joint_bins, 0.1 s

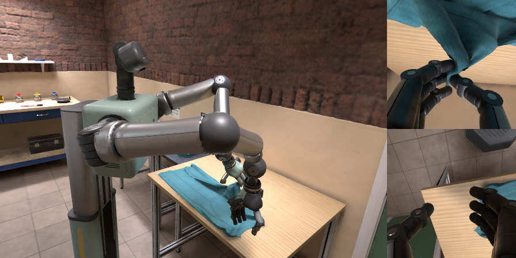R joints 107 18 -119 96 -66 14 38, 533 -88 152, -1 -1 -100, -63 77 0, 54, tips 0 -37 145, 23 35 147, 0 35 147, -23 36 147. L joints 115 13 -139 118 -72 -20 145, 533 247 148, 44 44 -79, -71 70 0, 1, tips 0 6 142, 23 -5 144, 0 -13 147, -23 -4 144. Torso joints 791. Base. Camera 406 -832 737, -11 95 -30, 99 12 4

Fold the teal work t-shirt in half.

128 128 128 128 128 128 128 111 128 128 128 128 128 128 128 128 128 128 128 128 131 130 128 129 128 129 125 0 128 128 128 128 128 128 128 128 128 128 128 128 128 128 128 128
